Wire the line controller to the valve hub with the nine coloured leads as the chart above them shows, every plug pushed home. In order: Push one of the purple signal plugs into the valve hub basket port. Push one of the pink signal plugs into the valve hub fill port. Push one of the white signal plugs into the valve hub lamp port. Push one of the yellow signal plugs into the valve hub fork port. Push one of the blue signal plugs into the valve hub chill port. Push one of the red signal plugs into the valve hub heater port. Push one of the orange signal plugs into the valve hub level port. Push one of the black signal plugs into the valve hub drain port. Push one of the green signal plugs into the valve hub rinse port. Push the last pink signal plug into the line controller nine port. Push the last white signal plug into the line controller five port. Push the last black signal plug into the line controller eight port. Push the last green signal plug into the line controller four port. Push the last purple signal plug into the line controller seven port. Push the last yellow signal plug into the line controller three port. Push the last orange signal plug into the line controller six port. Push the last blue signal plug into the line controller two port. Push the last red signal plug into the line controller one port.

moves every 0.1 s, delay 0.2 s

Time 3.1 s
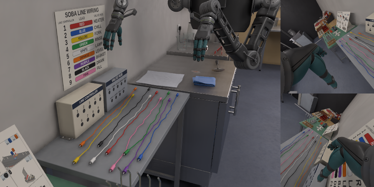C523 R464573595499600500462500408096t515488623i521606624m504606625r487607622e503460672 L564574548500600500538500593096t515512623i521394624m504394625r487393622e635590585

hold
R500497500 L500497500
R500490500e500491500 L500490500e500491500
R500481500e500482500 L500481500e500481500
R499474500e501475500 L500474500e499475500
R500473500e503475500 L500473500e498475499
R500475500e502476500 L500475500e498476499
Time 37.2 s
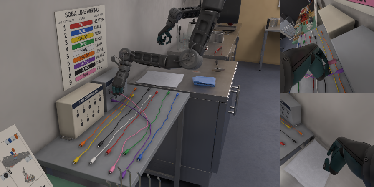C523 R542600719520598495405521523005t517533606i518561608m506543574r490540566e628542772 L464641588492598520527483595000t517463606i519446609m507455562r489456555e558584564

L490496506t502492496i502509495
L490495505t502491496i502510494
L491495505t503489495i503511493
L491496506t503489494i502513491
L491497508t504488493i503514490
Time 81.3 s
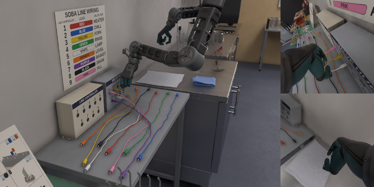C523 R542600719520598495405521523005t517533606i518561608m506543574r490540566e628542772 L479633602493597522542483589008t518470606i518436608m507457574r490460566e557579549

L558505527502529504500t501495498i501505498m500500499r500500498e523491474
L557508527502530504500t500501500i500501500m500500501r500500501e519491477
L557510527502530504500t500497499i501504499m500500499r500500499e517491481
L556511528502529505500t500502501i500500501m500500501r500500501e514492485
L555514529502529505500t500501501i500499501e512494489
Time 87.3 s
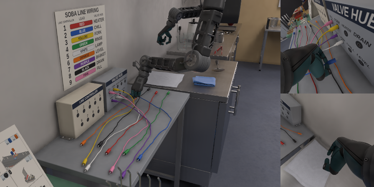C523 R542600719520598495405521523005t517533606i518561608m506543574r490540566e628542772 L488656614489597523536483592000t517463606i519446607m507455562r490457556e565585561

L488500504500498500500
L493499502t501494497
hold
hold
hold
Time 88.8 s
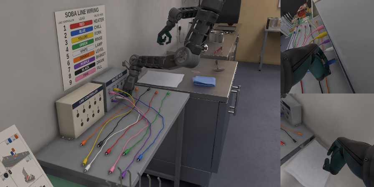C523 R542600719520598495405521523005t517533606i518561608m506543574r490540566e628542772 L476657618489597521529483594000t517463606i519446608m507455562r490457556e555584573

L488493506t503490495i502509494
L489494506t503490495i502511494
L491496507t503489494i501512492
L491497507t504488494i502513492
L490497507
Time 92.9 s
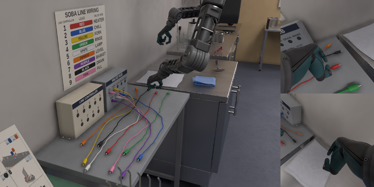C523 R542600719520598495405521523005t517533606i518561608m506543574r490540566e628542772 L520656647510596527594500466004t518467607i518439608m506457575r490460566e559577543

hold
L501506501
L503517504
L504523505
L502522504
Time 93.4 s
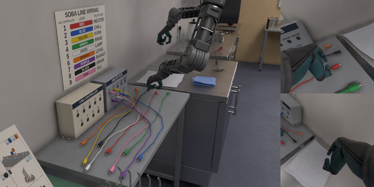C523 R542600719520598495405521523005t517533606i518561608m506543574r490540566e628542772 L520657647510596527594500465004t518467607i518439608m506457575r490460566e559577543

L500517501
L499511500
L500506500500499500500t500495500i500505500e499501503
L500504500
Li501505500
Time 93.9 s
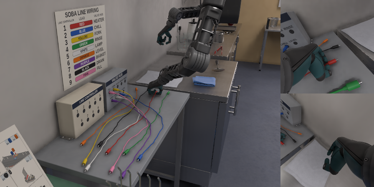C523 R542600719520598495405521523005t517533606i518561608m506543574r490540566e628542772 L521666649510596527594500465004t518467607i518439608m506457575r490460566e561580548

Li501505500
Lt500501498i500503498m500500499r500500499
Lt501496496i501506496m500500497r500500497
L501499499t501491493i502509493
L500495500t501493497i501506497m500500497r500500497
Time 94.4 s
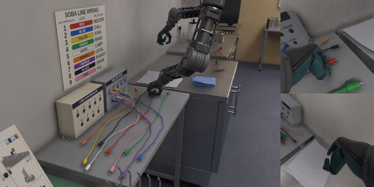C523 R542600719520598495405521523005t517533606i518561608m506543574r490540566e628542772 L521667649510596527594500466000t518463607i519444609m506457574r490460566e561580549

L500489500t500496499i500504499m500500497r500500497
L500485500m500500497r500500497
L500486500i501505498m500500497r500500497
Lt501495498m500500497r500500497
hold
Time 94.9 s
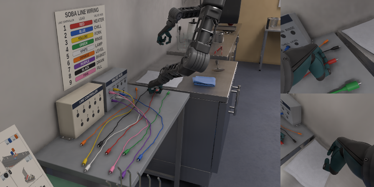C523 R542600719520598495405521523005t517533606i518561608m506543574r490540566e628542772 L521665649510596527594500466000t518463605i519446607m506456570r490460562e561579547

L500500500m500500497r500499498
hold
L500498500
L499491499500496500500m500499498r500499499
L498482497500491499500
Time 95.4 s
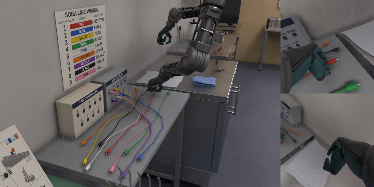C523 R542600719520598495405521523005t517533606i518561608m506543574r490540566e628542772 L521662649510596527594500466000t518463606i519446607m506456565r490459558e560579546

L495475492500484497500e507499494
L492472486499478496500m500499499r500499499e508499494
L486472480499474496500e509500495
L484476477499473496500t501494497i501506497e510501497
L482482474499473496500t501492496i501508496e508501499
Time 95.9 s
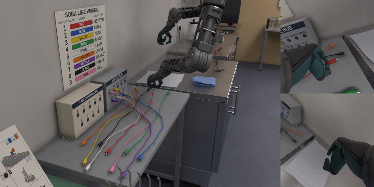C523 R542600719520598495405521523005t517533606i518561608m506543574r490540566e628541772 L519653646507595529599497486000t518463606i519446607m506455563r490458556e563579544

L480485473498474496500t501491496i502509495
L479488472498474496500t501490495i502510495
L478490472499474496500t502488494i502511493
L478492472499474496500t502488494i500511493
L476494473499474496500
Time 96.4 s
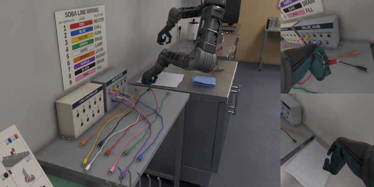C523 R542600719520598495405521523005t517533606i518561608m506543574r490540566e628541772 L509643633500596529594490532000t517463606i521447608m506455562r490457556e567579543

L476496473498473496500t502489495i502510494e496505511
L476497473498473496500t501493497i501507496
L474498474499474496500t501494498i501506497
L473499475499475496500
L473500479499476496500i501506497
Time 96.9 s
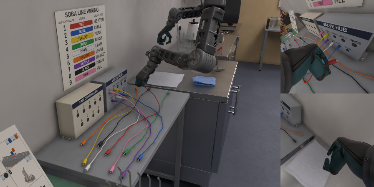C523 R542600719520598495405521523005t517533606i518561608m506543574r490540566e628542772 L497640619494596526569485571000t517463606i519447608m506455562r490457556e567581547

L474501483499478497500
L477502490499483498500
L481503496499488498500
L484501501499493499500
L487500504e487498509
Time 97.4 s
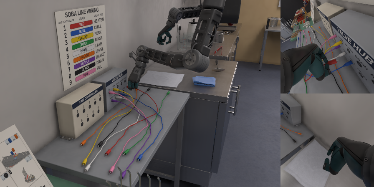C523 R542600719520598495405521523005t517533606i518561608m506543574r490540566e628542772 L485641609491597523537482591000t517463606i519446608m506455562r490457556e562583557

L493500503
L497500501
hold
hold
hold
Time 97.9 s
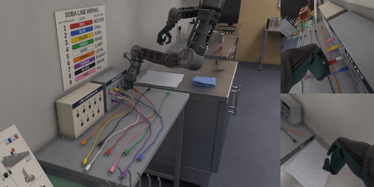C523 R542600719520598495405521523005t517533606i518561608m506543574r490540566e628542772 L479641609490597521529483594000t517463606i519446608m506455562r490457556e557583561

L494498501
L489497501
L487497503
L491499503
L493500503
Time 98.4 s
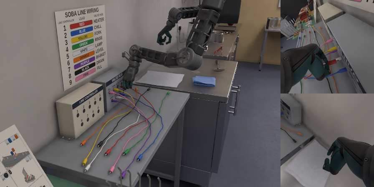C523 R542600719520598495405521523005t517533606i518561608m506543574r490540566e628542772 L476640610490597521529483594000t517463606i519446608m506455562r490457556e556583562

L493500503
L494500504
L495501506
L492498507t502492496i501507495
L490496507t502491496i502509495
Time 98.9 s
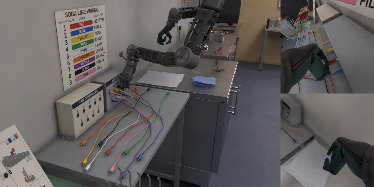C523 R542600719520598495405521523005t517533606i518561608m506543574r490540566e628542772 L473641611490597521529483594000t516463606i519446608m506455562r490457556e553582565

L490495506t502490495i502510494
L490495506t503489494i502512492
L491496507t504489494i502514491
L491497508t504489494
L491497507t503489494
